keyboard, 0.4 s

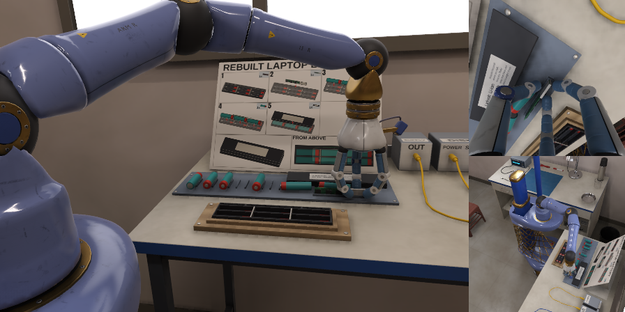R 232 296 658, 0 100 1, -21 1 -98, 22, tips 0 -19 147, 16 9 146, -16 10 147. Base. Camera 315, -2 31 95, 100 5 0

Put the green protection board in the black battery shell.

> f1 x9 thumb 0 5 0 index -4 -2 0 middle 5 -3 0
